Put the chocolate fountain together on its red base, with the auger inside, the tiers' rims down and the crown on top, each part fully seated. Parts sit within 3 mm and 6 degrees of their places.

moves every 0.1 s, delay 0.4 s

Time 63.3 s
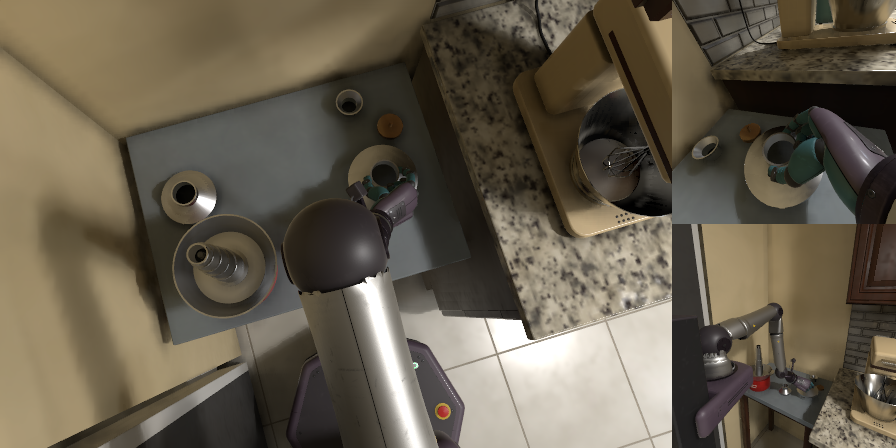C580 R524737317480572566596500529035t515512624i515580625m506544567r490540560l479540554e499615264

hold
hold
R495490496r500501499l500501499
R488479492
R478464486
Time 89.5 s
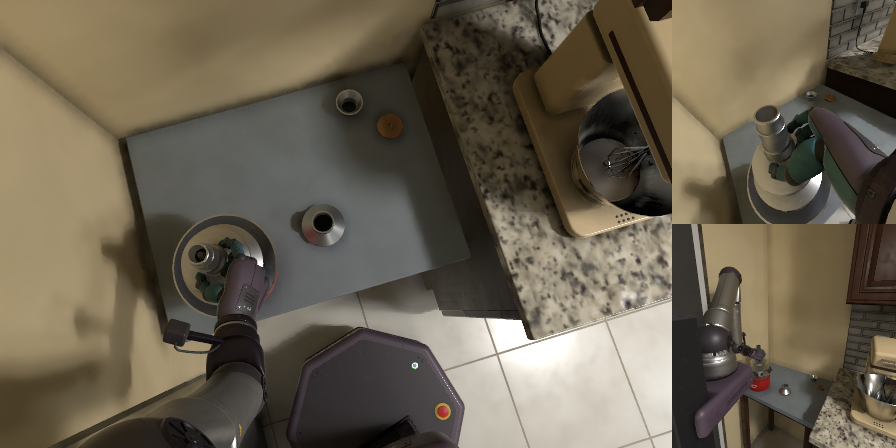C580 R450698270441571539555500584030t515516624i516577625m506545563r490543556l478542550e471577222

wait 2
R502500499500501500500t497489500i499507500
Rt497487499
Ri498507500
Rt498490499i500507500
R501499500t499497500i502506500
Rt500501501
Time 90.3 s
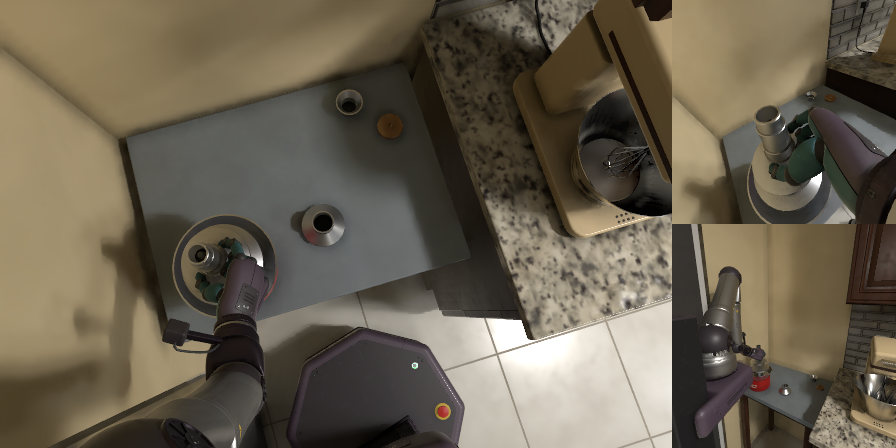C580 R450698270441571539555500584031t515515624i515577625m506545563r490543556l478542550e471577222

Ri503502500
Ri503501500
Ri503500500
Rt500501500i503500500
hold
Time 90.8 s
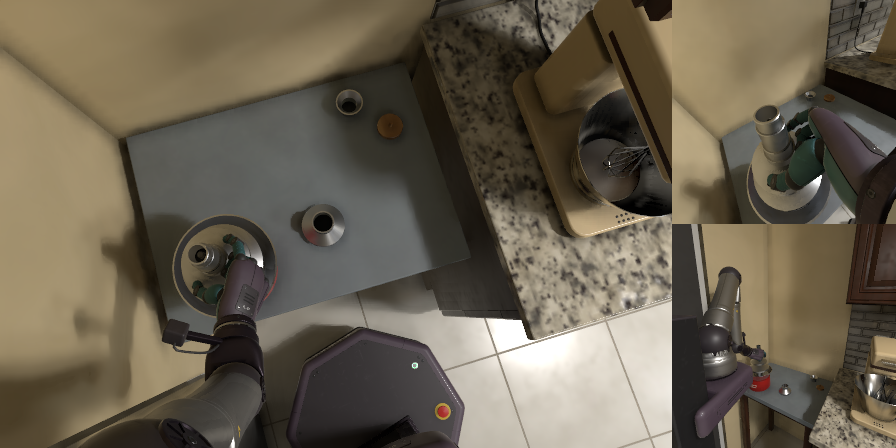C580 R450698270441571539555500583050t512501624i516588626m506545563r490543556l478542550e471577222

hold
R508492496
R514485491
R523478487500499500500
R529477487
R539487494500501500500
R547502505500504500500
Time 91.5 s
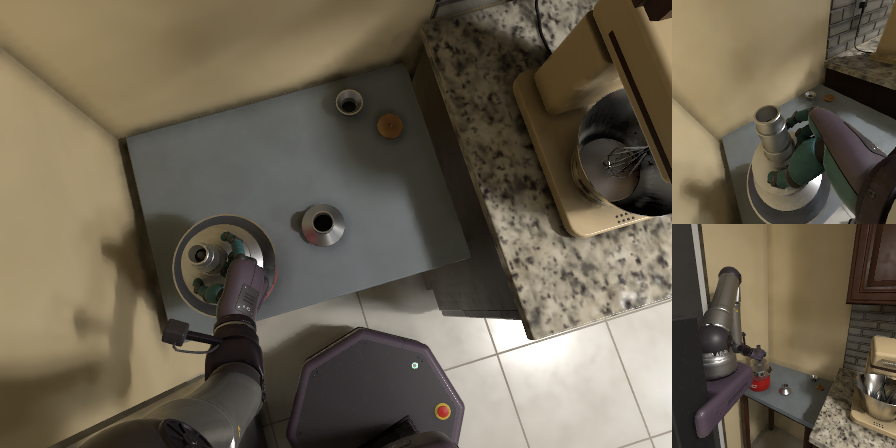C580 R450698270441571539555500583047t512505624i521589626m506545563r490543556l478542550e471576222

R551517515499508500500
R551527523499511500500
R549533527499514500500
R547536528499515499500
R545540527499517499500
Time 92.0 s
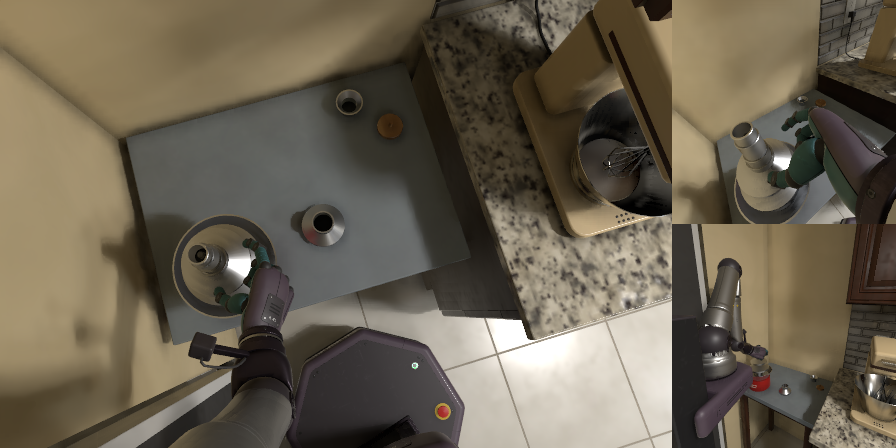C580 R462692266442571540556499583047t512505624i521589626m506545563r490543556l478542550e478570220

R542543526499519499500
R537547524498521499500
R532550522498522499500
R526552518498520499500
R520551514499516499500
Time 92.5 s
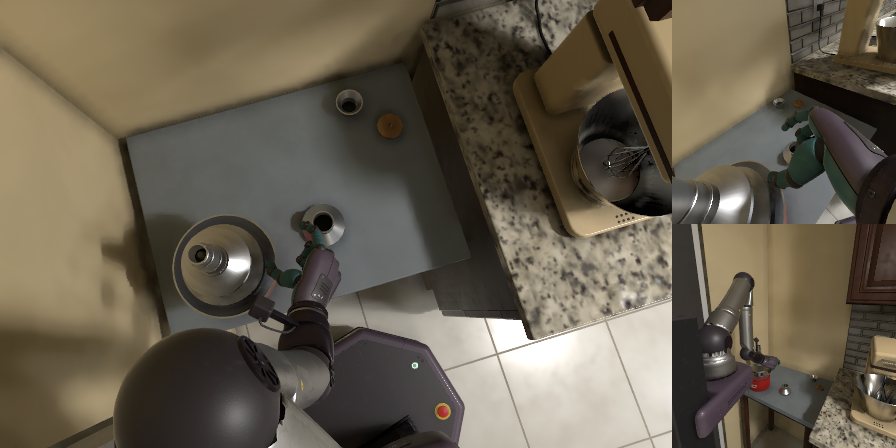C580 R482705277450572548570500571047t512505624i521589626m506545563r490543556l478542550e478583236

R513544508499511499500e491544514
R508533504
R504520501
hold
hold
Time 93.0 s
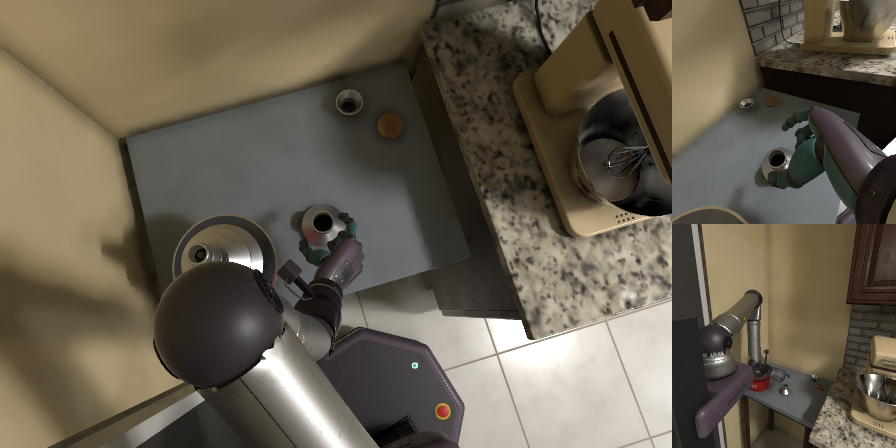C580 R495725287466574558587501550047t512505624i521589626m506545563r490543556l478542550e476603248

hold
hold
hold
hold
R500499499
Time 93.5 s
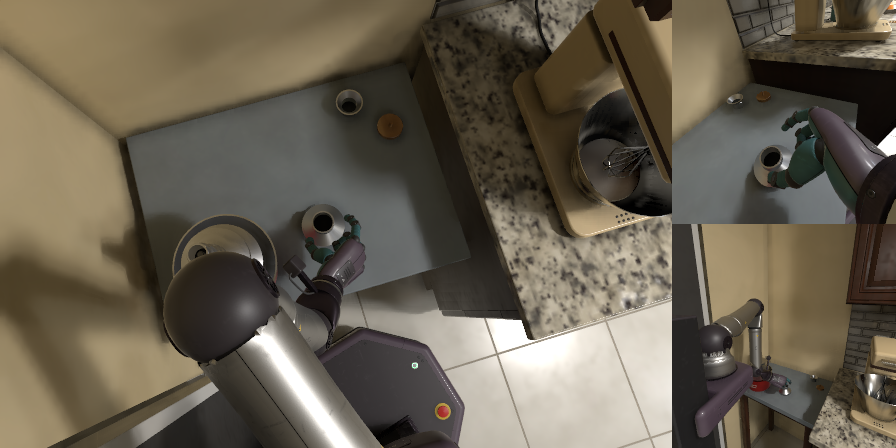C580 R497734288469574560589500545047t512505624i521589626m506545563r490543556l478542550e474612251

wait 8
R499508504t503504500i495497500m500498512r500497511l501497509
R498517509501501500500t503503500i495496500m500498511r500497510
R496525512t503508500i496490500m500499507r500498507l501498506
R495527514t501502500i498497500m500501503r500500503l500500502
R495525512t501500500i499501500l500500501
R496521510t500498500m500500502
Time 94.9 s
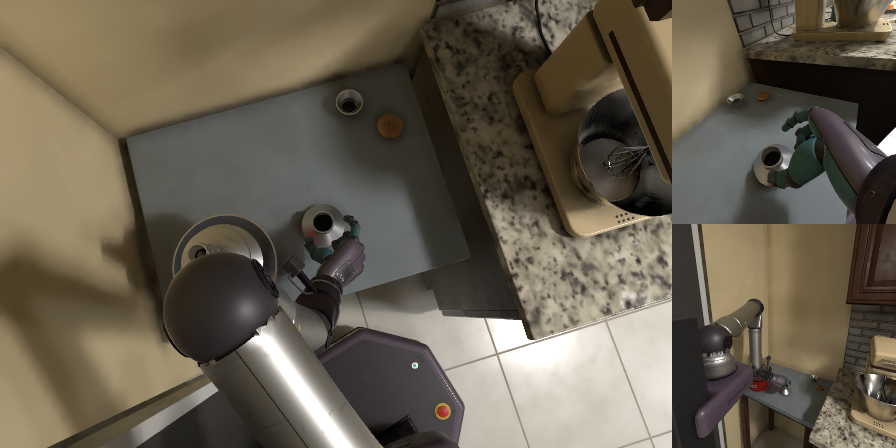C580 R496735288469574560589500545044t513506624i518588626m506543568r490541561l479540555e474612251

R498514506
R499507503
hold
hold
hold
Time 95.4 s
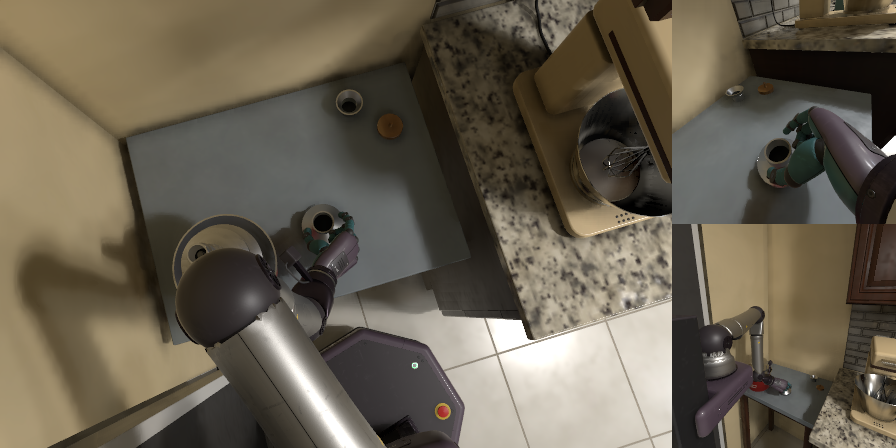C580 R494745293470574561590500544040t515509624i515585626m506544574r490540566l479539559e473622253

Rt500505500i500496500
hold
Rt500505500i500496500
Rt500504500i500496500
Rt500503500i500495500
Rt500503500i500495500
Rt500504500i500495500
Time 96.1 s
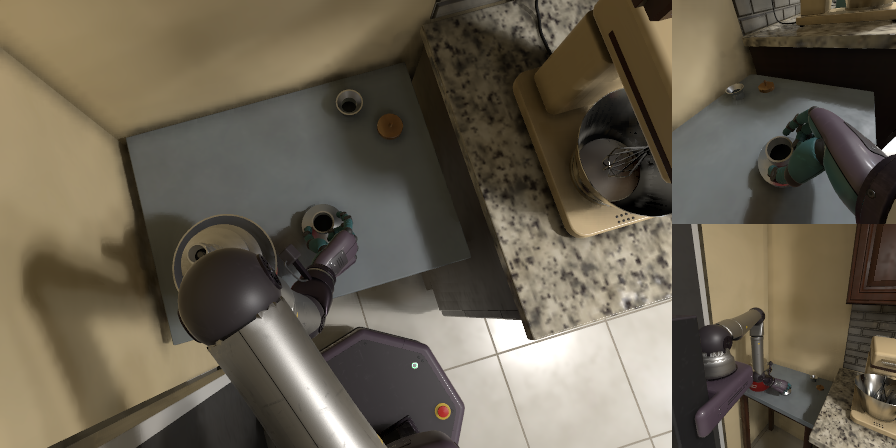C580 R494746294470574561590500544035t515513624i515582626m506543574r490540566l479539560e473624253

Rt500504500i500494500
Rt500504500i500494500
Rt500502499i500496499
Rt501509499i501491498m500500498r500500498l500500498
Rt501515498i502486497m500500497r500500497l501500497
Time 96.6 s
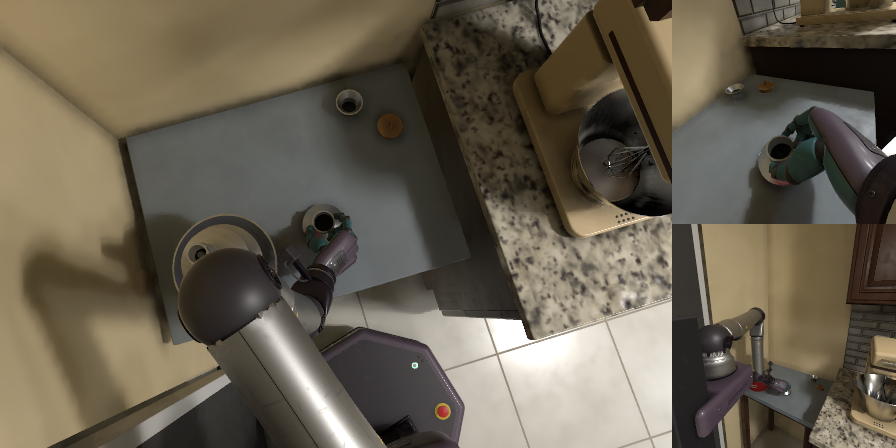C580 R494746294470574561590500544028t515516624i515576626m506543574r490540566l479539560e473624253

R501494500t501517497i502485497m500500497
R501485500t501517497i502484497m500500497r500500497l501501497
R501474500m500500497r500500497
R501466500m500500497l501501498
R501465499m500500497r500500497l500500498
R500469499
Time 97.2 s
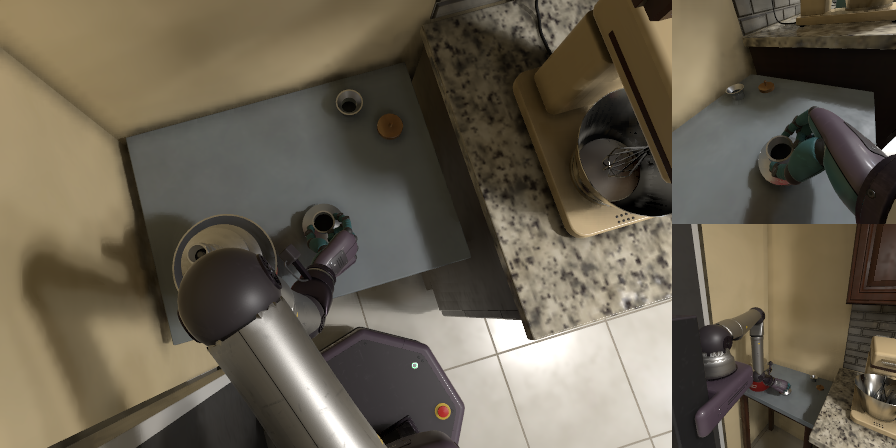C580 R494745294470574561590500544025t515518624i515573625m506543571r490540563l479539557e473623253

R500477499m500500497r500501497l500500498
hold
R501494500m500500497r500501498l500501498
hold
hold
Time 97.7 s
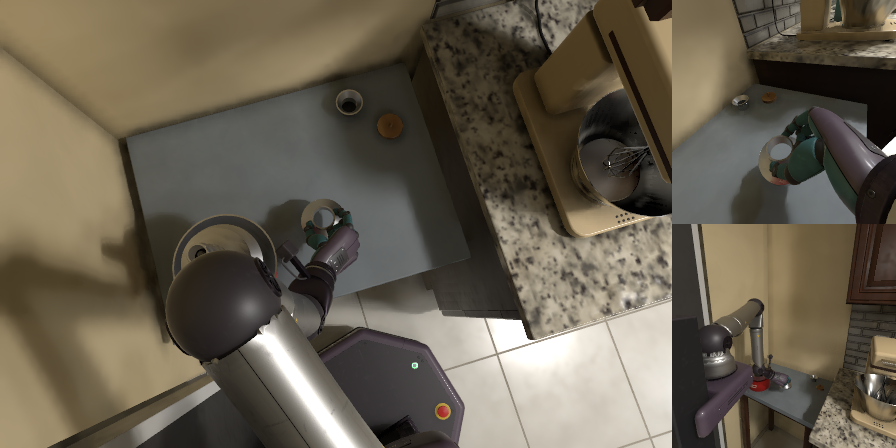C580 R494733294470574561590500544025t515518624i515573625m506544567r490540559l479540554e474612251

R497488498m500501499r500501499l500501499
R492475495
R485457492
R480445490m500501499r500501499
R477437489500501500500
R476434488
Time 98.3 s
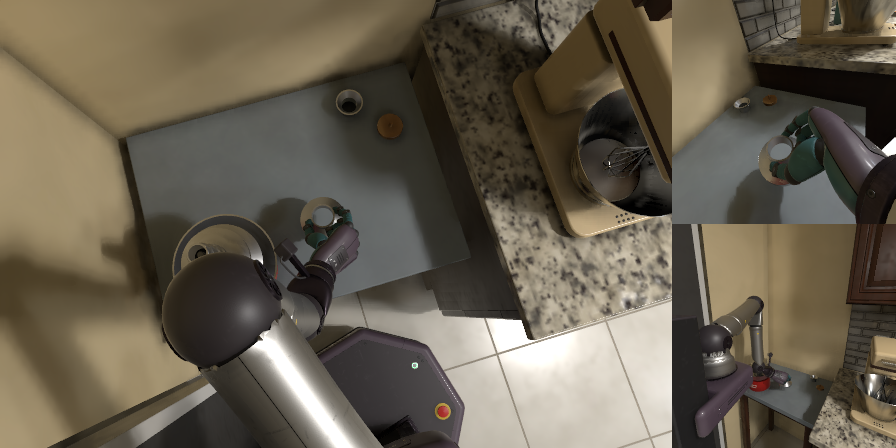C580 R493730294470574561590500544025t515518624i515573625m506544564r490541557l478541551e475608250

R476432488
R475432488
R475432488
R475432488
R476432488500501500500
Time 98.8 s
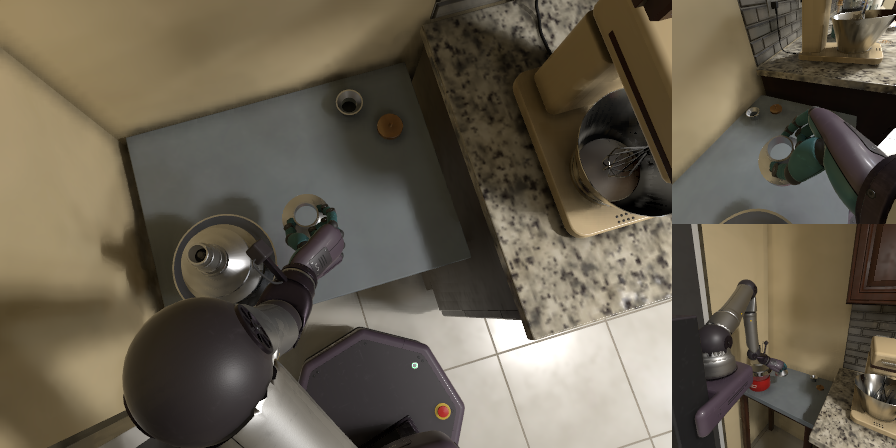C580 R486709290471574561590500544026t515518624i515573625m506545562r490542556l478542551e476586238

R475432487500500500500
R471436484500496500500
R467441481500491500500
R461452476500485500500
R457465472500481500500
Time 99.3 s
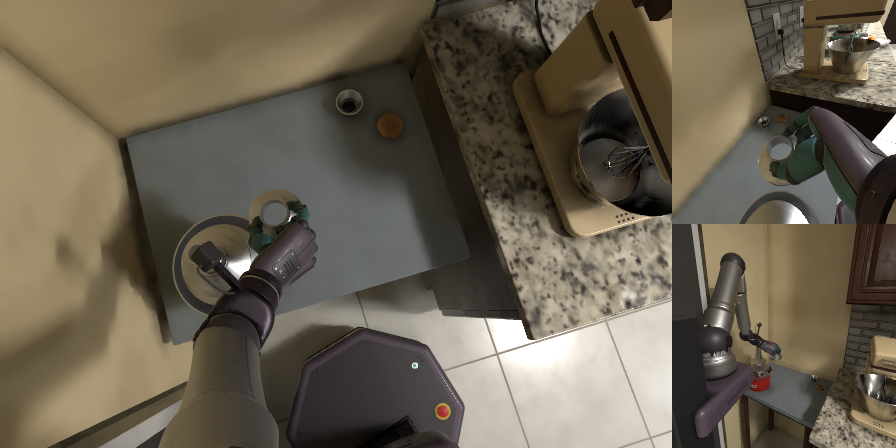C580 R475682286471574561590500544026t515518624i515573625m506545562r490542556l478542551e486564218

R457489470500481500500
R461511472500484500500
R474530480500490500500
R486540489t502517497r499501500
R496539496
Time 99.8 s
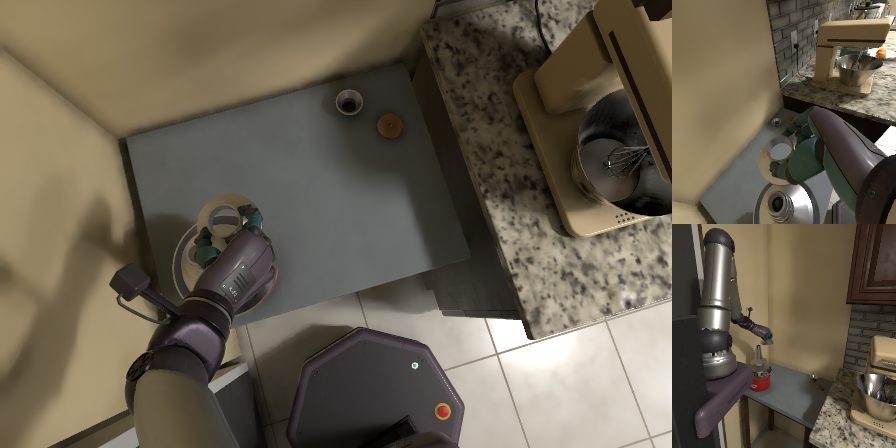C580 R461660278463574556584500555026t515518624i515573625m506545562r490542556l478542551e499553202

R500533499
R502521499
hold
hold
hold
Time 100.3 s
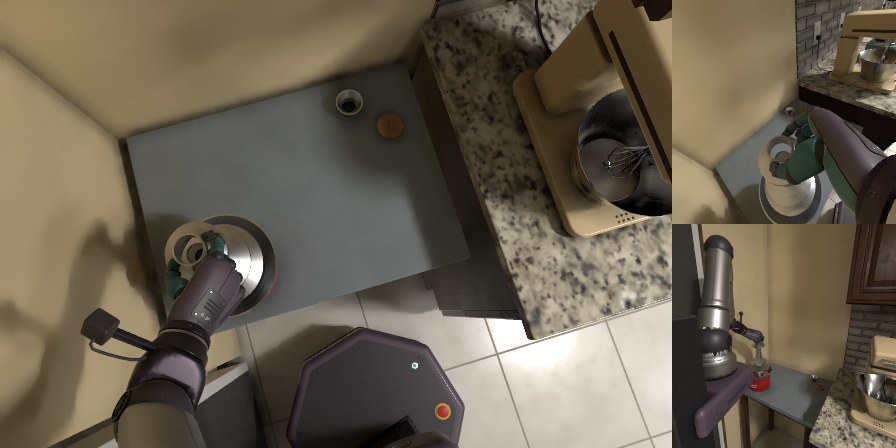C580 R450670270456574551575499566026t515519624i515573625m506545562r490543556l478542551e491557206

hold
hold
hold
hold
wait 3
R502501500
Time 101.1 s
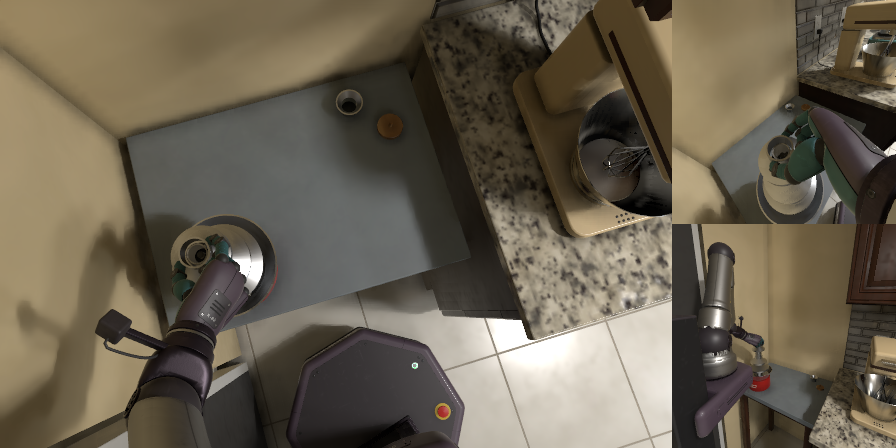C580 R450675270456574551575499566026t515519624i515573626m506545562r490543556l478542551e486560208

R502502499
R502504499
R502505499
R502506499
R502506499
R501506499
R501506499
R501507500
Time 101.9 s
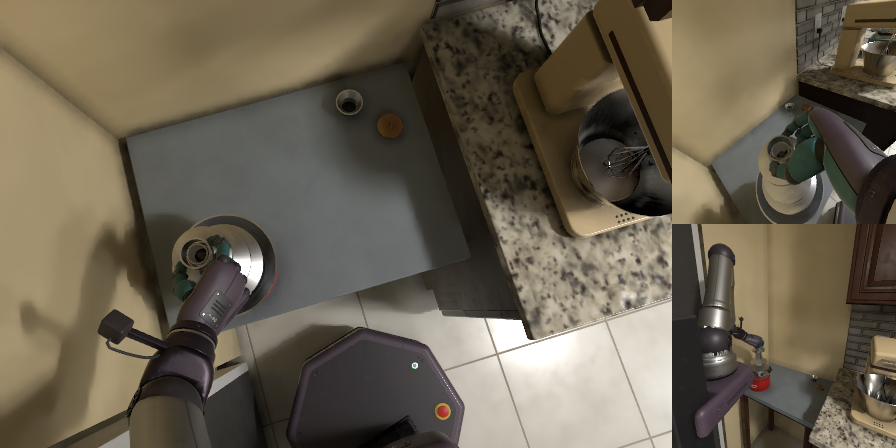C580 R450677270456574551575499566026t515519624i515573626m506545562r490543556l478542551e486560209

R502507500
R502507500
R502506499
R502506499
R501506499
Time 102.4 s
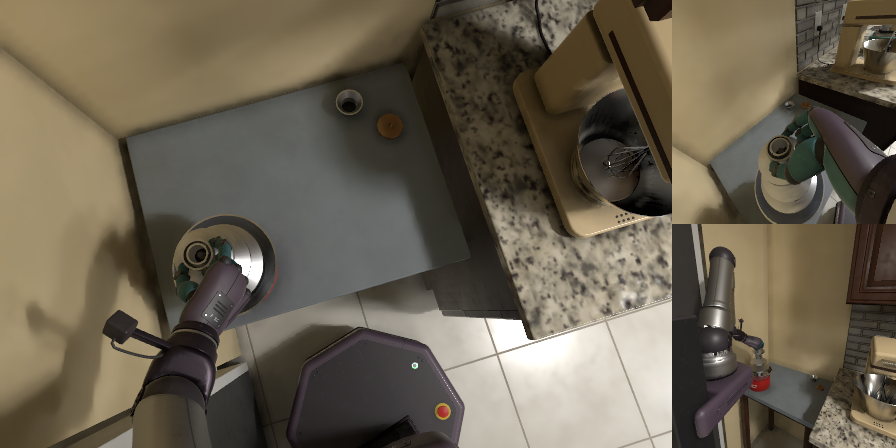C580 R450680270456574551575499566026t515519624i515573626m506545562r490543556l478542551e483562210

R501507500
R501507500
R502507500
R502506500
R502506499
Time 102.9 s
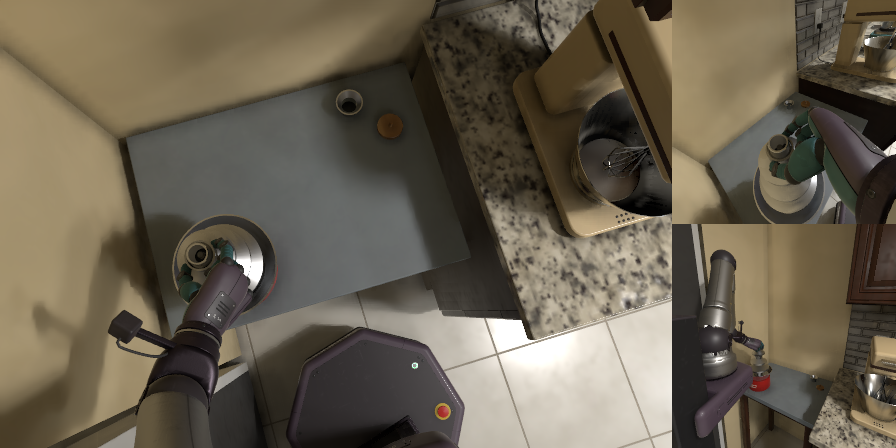C580 R450683270456574551575499566026t515519624i515573626m506545562r490543556l478542551e481564212

R501506499
R501507499
R501507500
hold
hold
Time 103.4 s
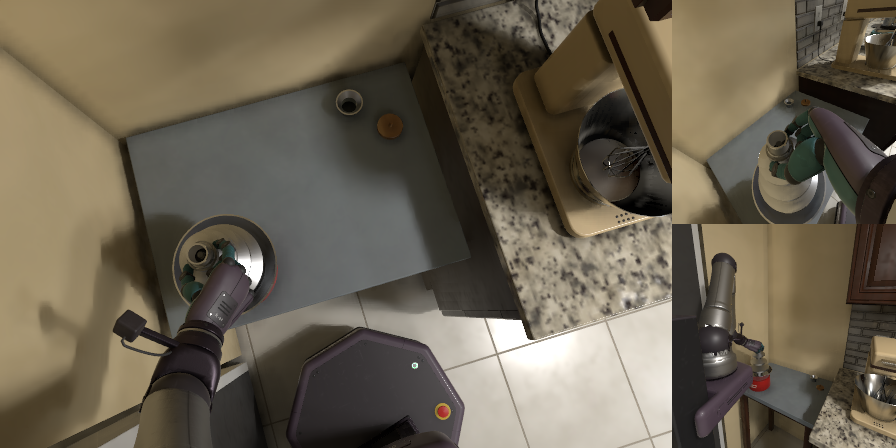C580 R450685270456574551575499566026t515519624i515573626m506545562r490543556l478542551e479566213

hold
Rt498496500i499501500
Rt497486499i499507500
Ri498507500
Rt497488499i498507500
Ri502507500
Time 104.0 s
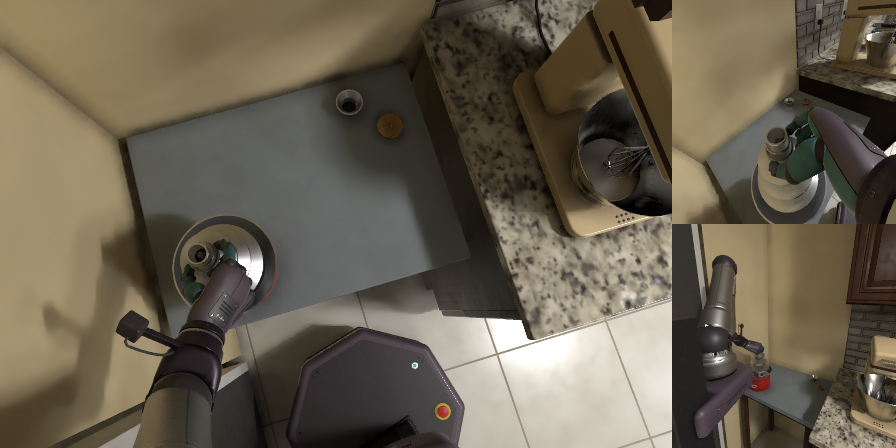C580 R450687270456574551575499566026t516518624i516573626m506545562r490543556l478542551e477568214

Rt499499500i502506500
Rt500502501i503505500
Ri503504500
hold
Ri503501500
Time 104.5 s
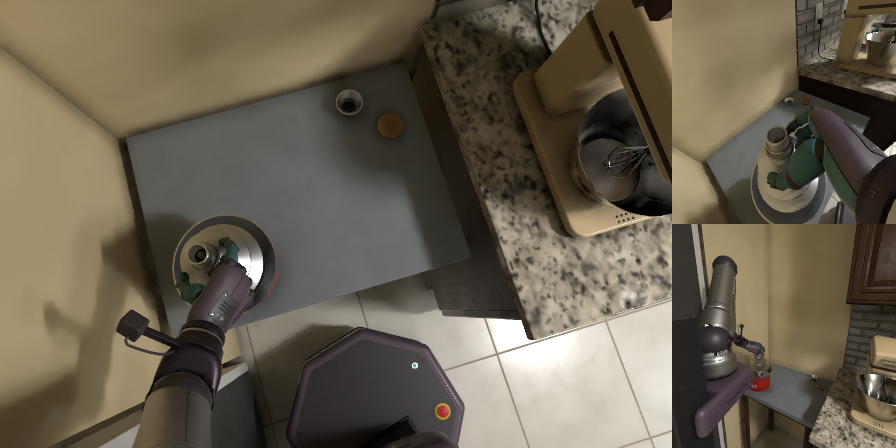C580 R450688270456574551575499566046t512503624i515583626m506545562r490543556l478542551e477568215

Ri503500500
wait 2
R507492494
R513484488
R521476482
R529473482501501501500
